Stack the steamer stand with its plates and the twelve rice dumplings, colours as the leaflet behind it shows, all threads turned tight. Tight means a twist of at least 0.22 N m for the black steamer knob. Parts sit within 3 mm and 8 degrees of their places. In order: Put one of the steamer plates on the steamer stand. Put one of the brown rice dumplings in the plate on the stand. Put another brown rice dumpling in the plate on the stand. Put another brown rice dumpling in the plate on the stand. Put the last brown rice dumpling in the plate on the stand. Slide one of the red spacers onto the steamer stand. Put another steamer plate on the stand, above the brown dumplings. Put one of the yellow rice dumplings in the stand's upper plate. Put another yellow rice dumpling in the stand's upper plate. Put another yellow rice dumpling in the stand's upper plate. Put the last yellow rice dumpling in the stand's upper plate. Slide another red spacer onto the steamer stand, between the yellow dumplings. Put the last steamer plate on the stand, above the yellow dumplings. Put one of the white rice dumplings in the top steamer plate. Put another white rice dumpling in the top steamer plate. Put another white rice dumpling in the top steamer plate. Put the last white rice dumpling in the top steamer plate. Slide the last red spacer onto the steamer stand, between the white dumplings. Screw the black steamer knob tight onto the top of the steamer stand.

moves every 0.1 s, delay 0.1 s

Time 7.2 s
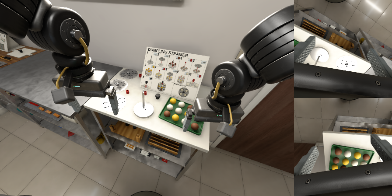C544 R548584297500600500401500511110e598479280 L463565304500600500401500511110e400485300

hold
B500500503
B500500511
B500500522
B500500534
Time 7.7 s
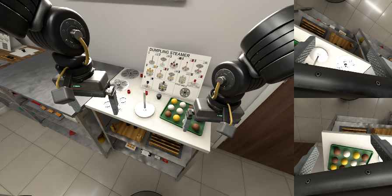C544 R548584297500600500401500511110e598479279 L463565304499600500401499511110e400485301

R498500500 L498500500 B500500544
B500500553
B500500561
R499499500 L499500499 B500500568
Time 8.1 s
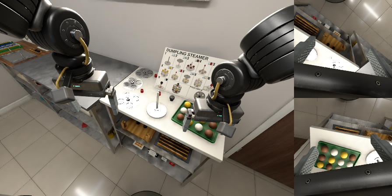C544 R548584297500600500401500511110e599479277 L462565304500600500401500511110e402485302

B500500574
B500500577
R499500500 B500500579
B500500581
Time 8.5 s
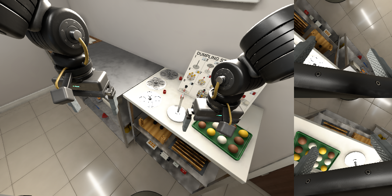C544 R548584297500600500401500511110e600478276 L462565304500600500401500511110e402485303

B500500579
B500500577
B500500574
B500500568
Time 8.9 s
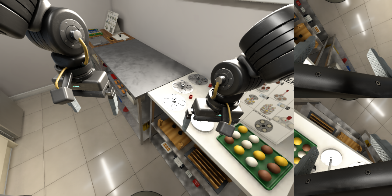C544 R548584297500600500401500511110e600479277 L462565304500600500401500511110e402485302

B500500561
R501500499 B500500552
B500500543
B500500533
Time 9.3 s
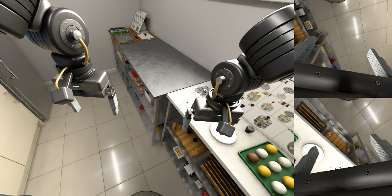C544 R548584297500600500401500511110e599479278 L462565304500600500401500511110e401485301

B500500522
B500500511
R502500499 L502500500 B504500503
B514500499
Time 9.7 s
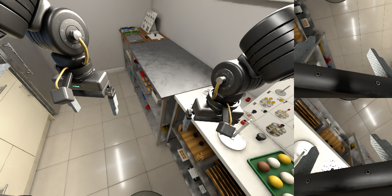C544 R548584297500600500401500511110e598479280 L462565304500600500401500511110e400485300

B527500499
B540500499
L500502507 B550500499
B558500499
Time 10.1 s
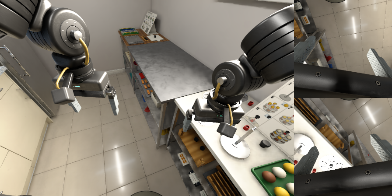C544 R548584297500600500401500511110e598479278 L463564304500600501401500511110e399485298

B562500499
R500500500 B564500499
B564500499
B560500500
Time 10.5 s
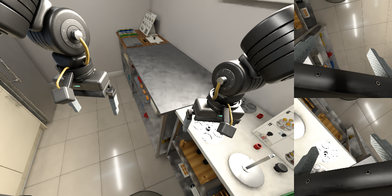C544 R548584297500600500401500511110e598479276 L463565304500600500401500511110e399485297

B555500500
B545500500
B535500499
B521500500
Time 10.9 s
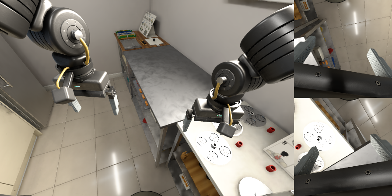C544 R548584297500600499401500511110e598478277 L463565304500600500401500511110e400485297

B510500499
B502500496
B499500488
B499500479
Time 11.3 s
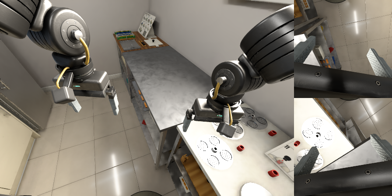C544 R548584297500600500401500511110e598479280 L463565304500600500401500511110e400485300

B500500469
B500500461
R502500501 B500500454
B500500447
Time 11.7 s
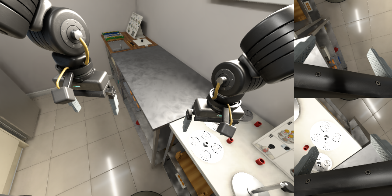C544 R548584297500600500401500511110e597478281 L463565304500600500401500511110e398485298

R501499498 L501499499 B500500440
B499500434
B500500429
B500500424
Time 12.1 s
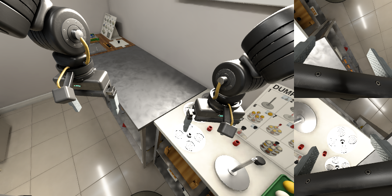C544 R548584297500600500401500511110e597479282 L463565304500600500401500511110e398485297

B500500421
B500500417
B500500417
B500500416
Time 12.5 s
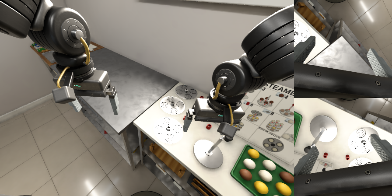C544 R548584297500600500401500511110e597479282 L463565304500600500401500511110e397485297

B500500416
B500500418
B500500421
R500500499 L500500499 B500500423
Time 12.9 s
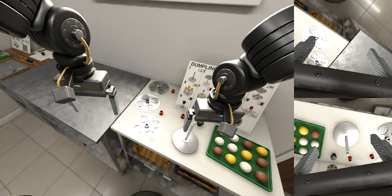C544 R548584297500600500401500511110e596479282 L463565304500600500401500511110e397485297

B500500428
B500500434
B500500439
R499500500 B500500447
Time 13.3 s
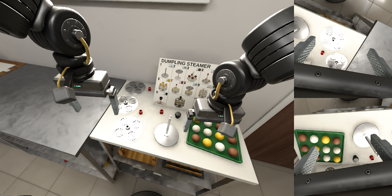C544 R548584297500600500401500511110e597479282 L463565304500600500401500511110e398485298

B500500454
B500500461
L499500500 B500500469
B500500478
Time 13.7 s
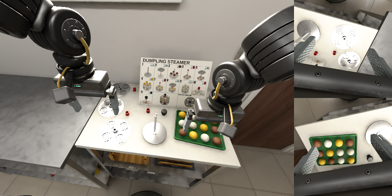C544 R548584297500600500401500511110e598479281 L463565304500600500401500511110e399485299

R499500500 B500500487
R498500501 L498500499
hold
R499499500
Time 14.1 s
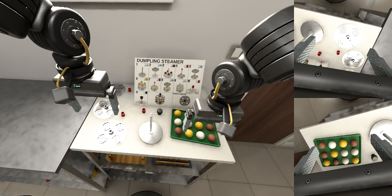C544 R548584297500600500401500511110e598479280 L463565304500600500401499511110e400485300

hold
hold
hold
hold
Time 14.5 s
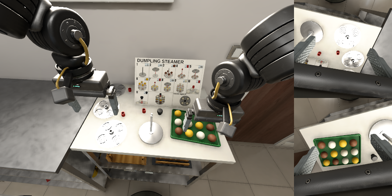C544 R548584297500600500401500511110e598479280 L463565304500600500401500511110e400485300

hold
R506502510500506500460 L497505505495495500460
R512504521500512500460 L495509510489489500460
R518507532500518500460 L494512515485485500460e496512509
R520508536500520500460e513516511 L494512517485485500460e497509507
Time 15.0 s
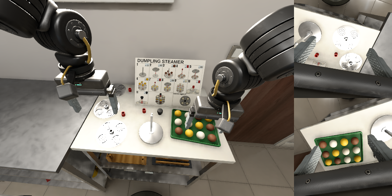C544 R550585301500600500402500518092e600480281 L462566306500600493400500504100e399488303

R521508536500521500473e516521513 L494512515486486499460e495512508
R521507535500521499500e514520512 L495511513486486498466
R521507535501520499500e508517511 L495511513486485497500
R520507536501520499500e509518511 L495511515486485497500
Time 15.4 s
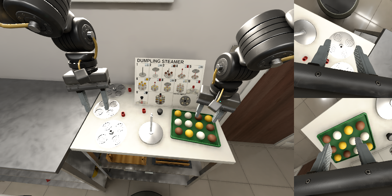C544 R558588314500600499410500545050e605488285 L460571311504596474401500484043e397493306

R520507537501520500500e510521513 L494511516486485496500
R520508536500521500500e507520512 L496511515487486495500
R521508536501521500500 L497510515487486494500
R520508535501520500500 L496510515487486494500
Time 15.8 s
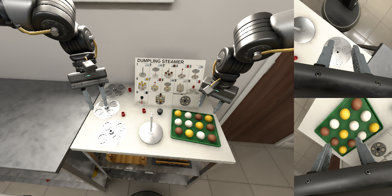C544 R567591328500600499426500568050e609495289 L458575317516589458407500464037e394502310

R520507535501520499500 L496509515488485493500
R520506535500520499500e500520514 L496510516488485493500
R517506530500518500500 L497510516488486492500
R513506523501514500500 L497509515490488493500
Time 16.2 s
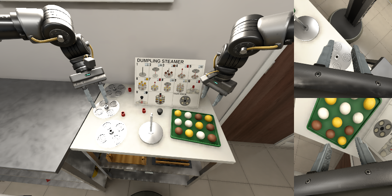C544 R575594342500600500448500585050e609501295 L457579324533579448415500447037e389511312

R508503513 L499505509494492495500
R503500505501503499500
L500500499
R500500499500500500500
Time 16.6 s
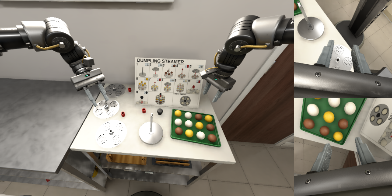C544 R579595348500600500459500591050e608505297 L456581328545570445422500437037e386518313

hold
hold
hold
R499511500 L497509500500498500500
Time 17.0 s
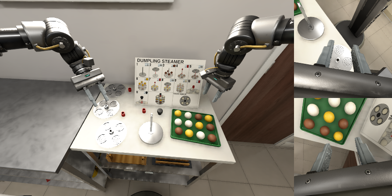C544 R579595348500600500459500591050e608505297 L456581328545571445422500437037e385518313

R498525500 L495520501500496500500
R498542500 L492532503500495500500
R498551501 L490540505500494500500
R500554501 L489547504500492501500
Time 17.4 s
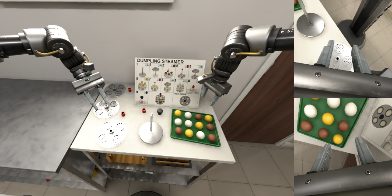C544 R578604349500600500459500591050e609510300 L454588329547571447425500434037e383523313

R500550500 L490550503500491500500
R500540500 L492552501500491500500
R500529499e504526506 L494551500500492500500
R500516500e506518502 L497547499501492500500
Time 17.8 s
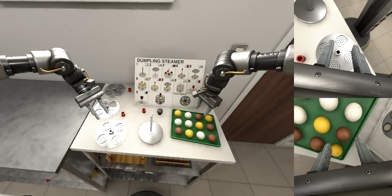C544 R578624349500600499459501591050e609523305 L451607330552570452432500426037e378535312

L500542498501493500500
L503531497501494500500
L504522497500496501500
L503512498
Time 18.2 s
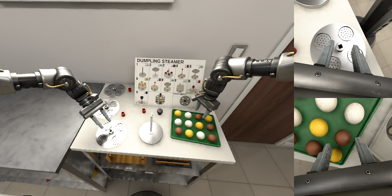C544 R578628349500600500459500591050e610528305 L450624329556571457440500420037e375545312

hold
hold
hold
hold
